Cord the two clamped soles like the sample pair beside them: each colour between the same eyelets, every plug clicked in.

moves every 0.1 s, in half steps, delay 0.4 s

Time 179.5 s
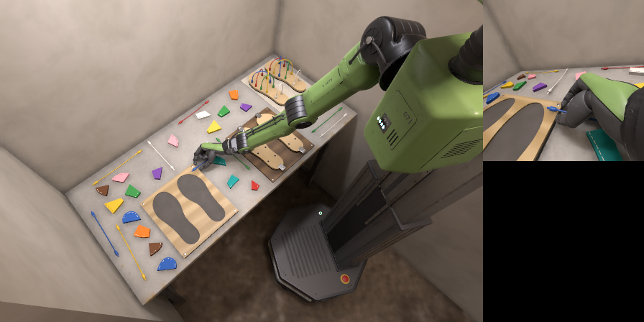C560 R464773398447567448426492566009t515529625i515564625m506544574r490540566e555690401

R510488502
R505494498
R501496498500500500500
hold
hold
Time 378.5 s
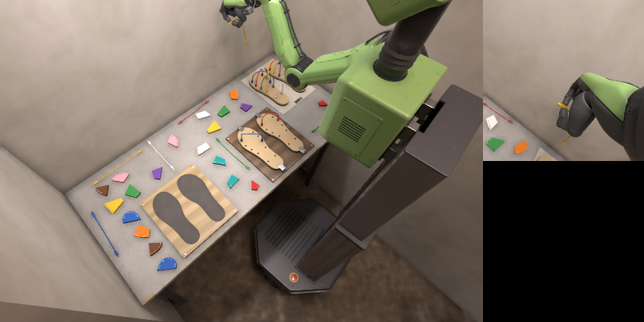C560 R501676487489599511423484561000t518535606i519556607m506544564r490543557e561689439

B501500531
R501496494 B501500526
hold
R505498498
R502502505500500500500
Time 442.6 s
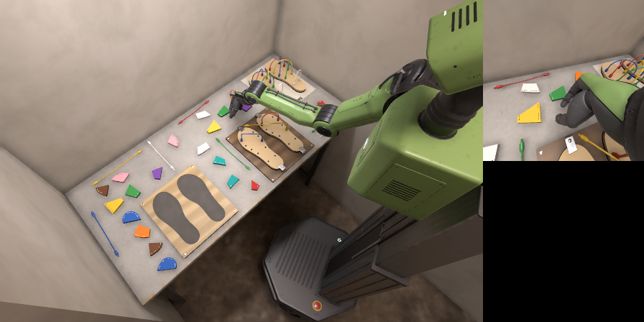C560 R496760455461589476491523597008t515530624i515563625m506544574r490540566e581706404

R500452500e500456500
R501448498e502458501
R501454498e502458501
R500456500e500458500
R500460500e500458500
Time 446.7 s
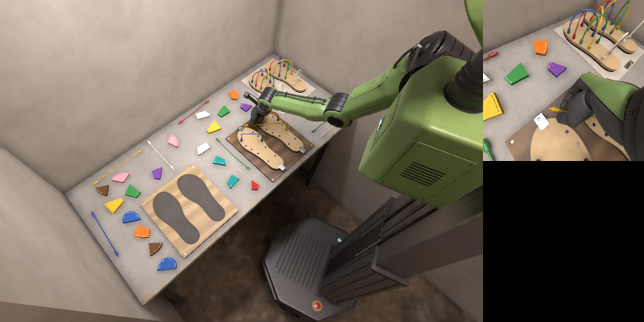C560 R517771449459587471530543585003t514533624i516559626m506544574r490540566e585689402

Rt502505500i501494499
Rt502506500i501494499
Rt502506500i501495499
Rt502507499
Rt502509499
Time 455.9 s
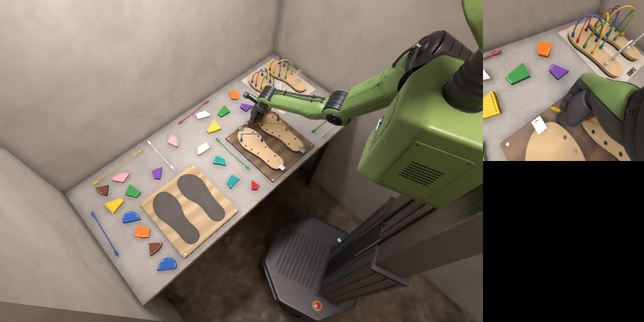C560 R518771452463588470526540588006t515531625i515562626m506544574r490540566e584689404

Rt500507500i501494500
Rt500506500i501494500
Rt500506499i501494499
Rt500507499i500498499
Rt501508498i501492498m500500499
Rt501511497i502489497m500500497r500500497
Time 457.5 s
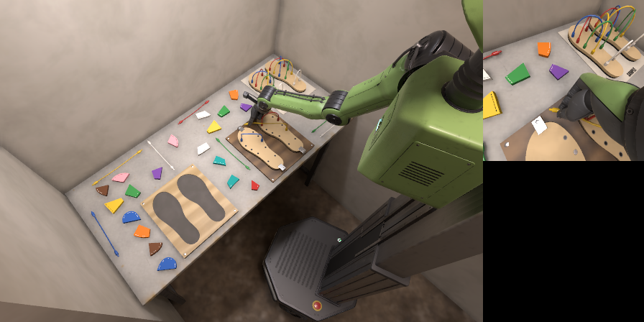C560 R517770452464588470524540589000t515539625i516554626m506544568r490540560e585689404

R506472496513464495500
R507476494515464496500
R508480493515464496500
R509484491515464496500
R507486490516466494500
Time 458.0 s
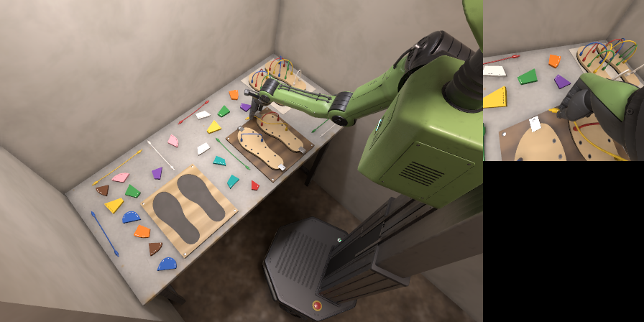C560 R519761454476593472500528596000t515539626i517554626m506544565r490542558e592691403

R508490488516466494500
R509490486516466494500
R511492485516466494500
R510492487518466495500
R510494487518466495500
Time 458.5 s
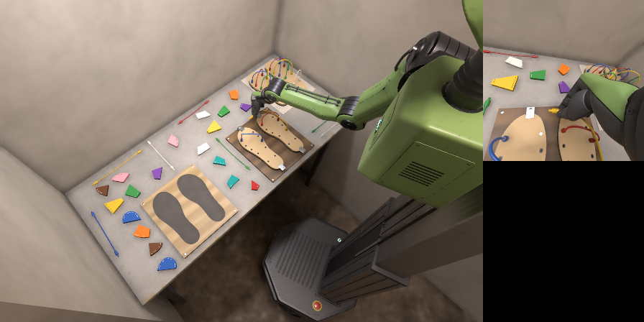C560 R521757452488597480469515594000t515539625i517554626m506545566r490542558e599693401

R510494487518466495500
R511496485518468495500
R511498485518468495500
R511496485520468496500
R511496485520468494500
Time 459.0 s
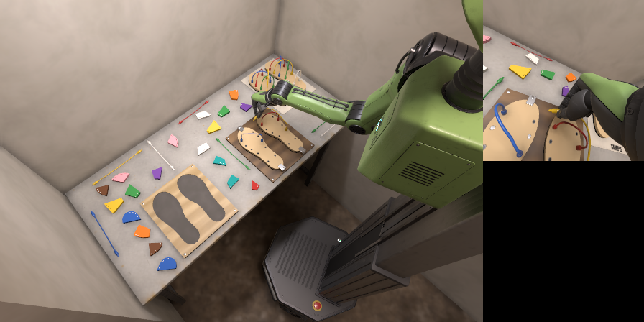C560 R525755450498600494441504581000t515539625i517554626m506545566r490542558e606695398

R511498485520468494500
R509498486520468494500
R509498486522468495500
R510498487522470495500
R510500487522470495500
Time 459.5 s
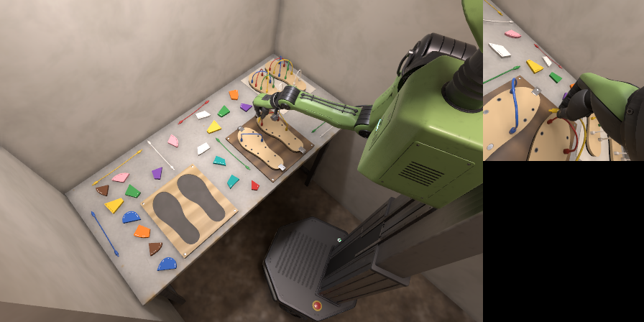C560 R528753447502599512420495560000t515539625i517554626m506545566r490542558e613696394

R510500487524470496500
R510500487524470496500
R510502487525472494500
R510500489525472494500
R510502489527472495500
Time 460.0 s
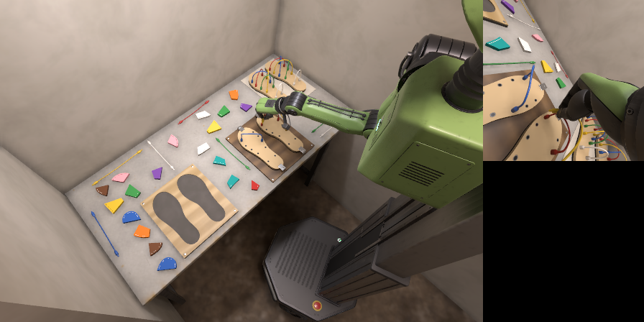C560 R531753445500595533406489532000t515539625i517554626m506545566r490542558e619696390

R510504489527472495500
R510506489527474495500
R509508491529474496500
R508514493529476496500
R507520494529478496500
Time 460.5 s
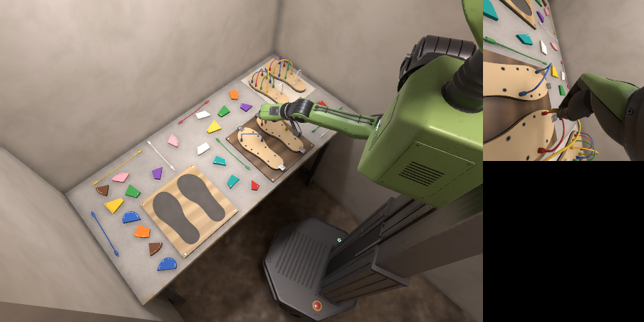C560 R533753442493584554401490504000t515539625i517554626m506545566r490542558e625696386

R506530496524482496500
R505536498517488497500
R502530501
R500522500
R498512499
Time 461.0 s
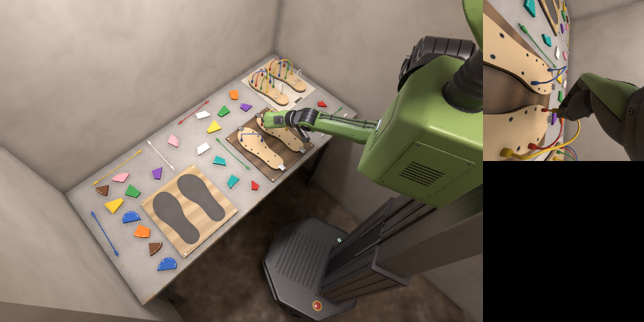C560 R535756441483568571402496480000t515539625i517554626m506545566r490542558e627696382

R501506498500500500500
hold
hold
hold
R498502499497502505500
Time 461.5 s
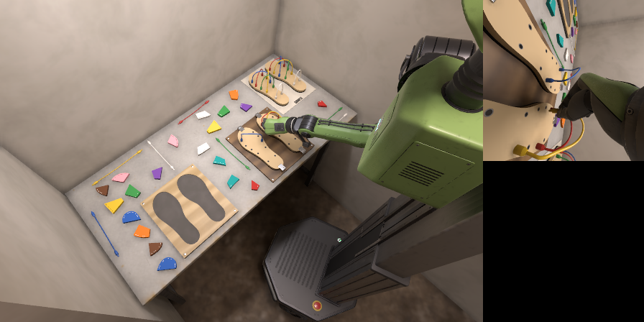C560 R535762441481565574403499476000t515539625i517554626m506545566r490542558e625697382

R500502500496504514500
R501502498493504519500
R503504499494504517500
R503502499496504514500
R503502499497502507500
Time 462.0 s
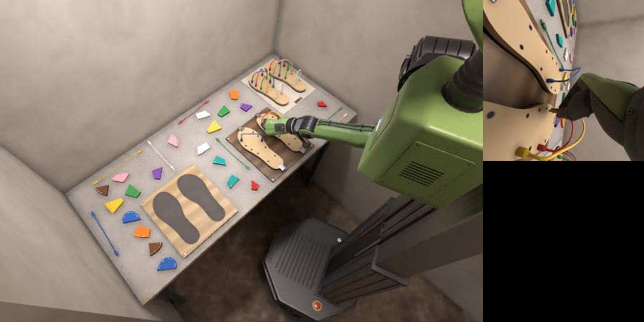C560 R535762441479565573403494477000t515539625i517554626m506545566r490542558e625697382

R500500500498500504500
R500500500
hold
R500500500500500500500
R500500500
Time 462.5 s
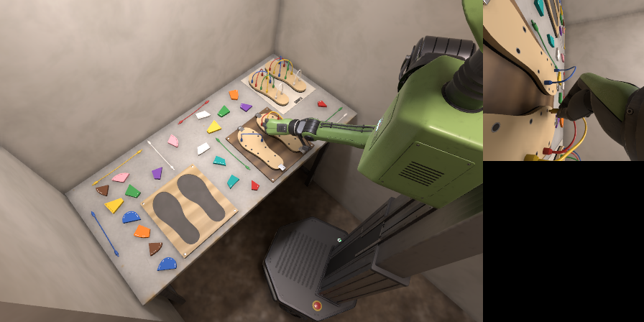C560 R535763441474565571403483480000t515539625i517554626m506545566r490542558e626697382

R500504500500500504500
R500506500501500507500
R500506500
R500506500
R500506500
hold
R500504500
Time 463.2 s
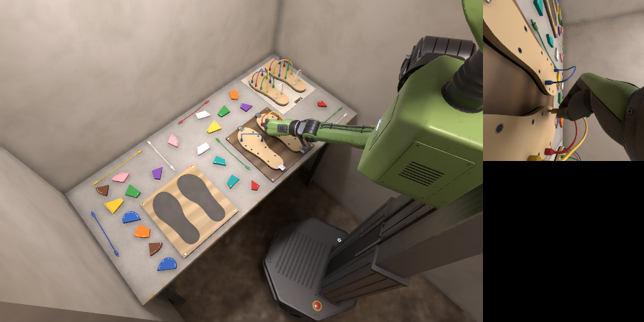C560 R535764441472564571404480480000t515539625i517554626m506545566r490542558e625697383

hold
hold
hold
R500502500486506496500
R499500502475514493500m500500501r500500501
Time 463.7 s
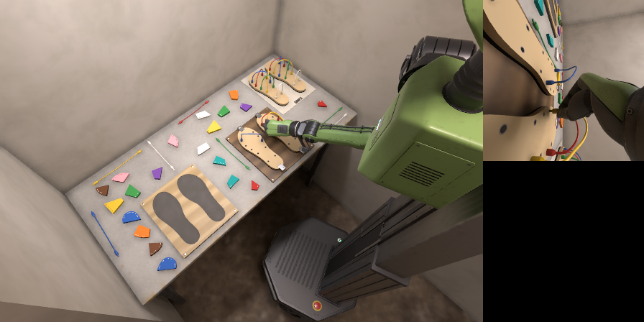C560 R535764441471564572404479480000t515539625i516554626m506545566r490542558e625697383

R497498503471516491500
R496500505471518491500
R497500505473520492500
R500500504472520494500
R501500503474522495500
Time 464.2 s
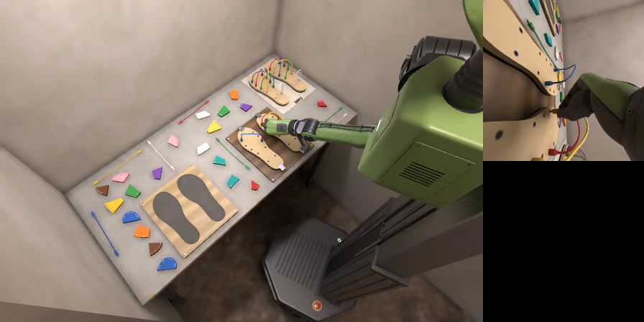C560 R535764441478572565403481488000t515539625i516554626m506545566r490542559e625697383

R499500502473522496500
R498500504475524497500
R500502504475524497500
R500502504477524498500
R501502503478526501500
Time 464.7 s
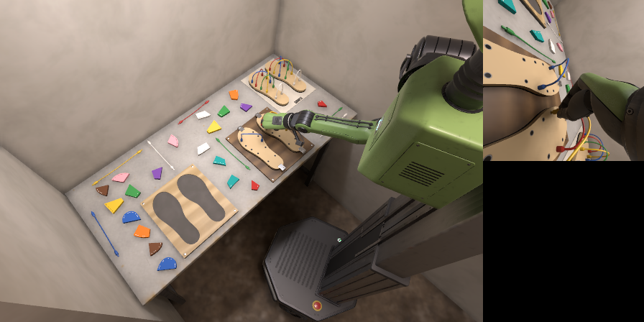C560 R535764441492587549402485510000t515540625i516554626m506545566r490542559e622697386

R501502503477526502500
R500502504477528502500
R502502505479528503500
R503504503481526502500
R504506500488516501500
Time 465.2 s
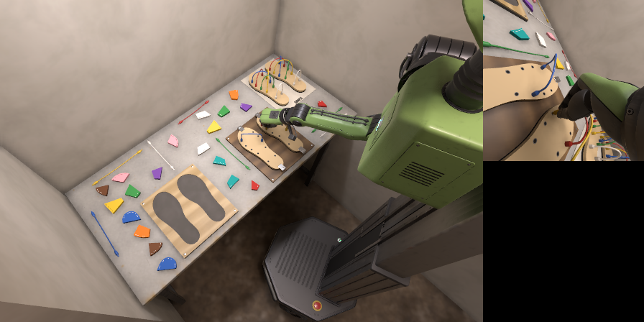C560 R535764442501596530406490534000t514540625i516554626m506545566r490542559e619697389

R504508500
hold
R503508499
hold
hold
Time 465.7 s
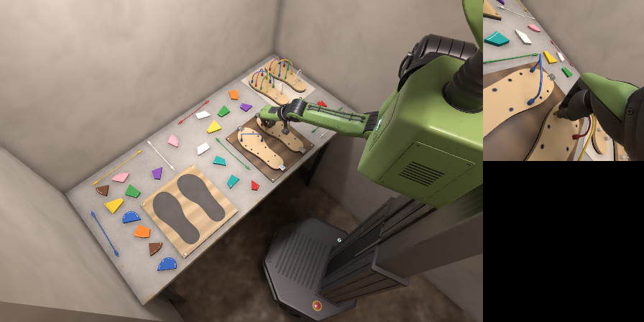C560 R535764442502599515415494553000t514540625i517554626m506545566r490542559e617697390

R503510497
R503512497
R504514495
R506514496
hold
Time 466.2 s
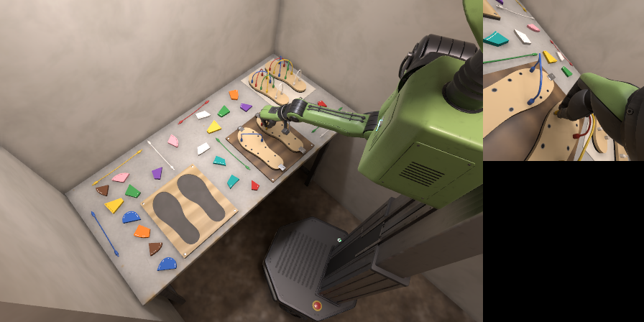C560 R535764442502599515415494553000t514540625i517554626m506545566r490542559e617697390

R505514498
hold
hold
R503514499499500497500
R503518499
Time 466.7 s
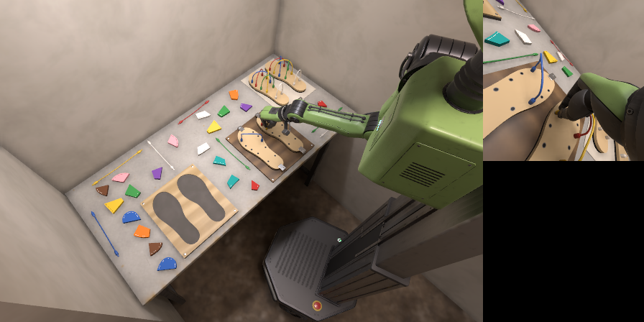C560 R535764442502599515415493552000t513540625i517554626m506545566r490542559e617697390

R504520500
R507520499
hold
R508518497
hold
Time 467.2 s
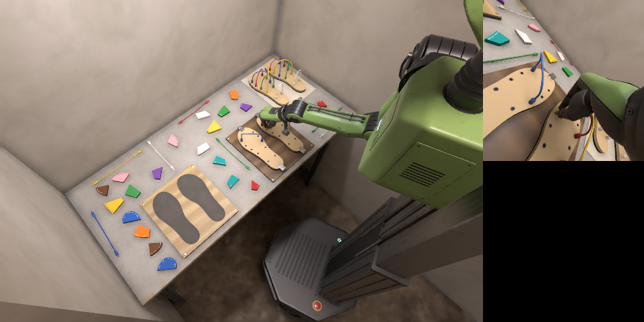C560 R535765442502599515415493552000t512541625i517554626m506545566r490542559e617697390

hold
R508520497
R507522494
R509522495
R509522495
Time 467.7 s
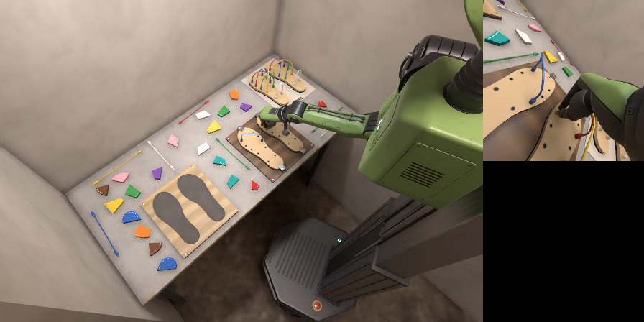C560 R535765442501599515415493552000t511542625i517554626m506545566r490542559e617697390

R509520500499500497500
hold
Rt502509497i501490496
Rt502511496i501489496m500500499r500501499
R507508503i501487495m500500498r500501498
R505504504m500500498r500501497
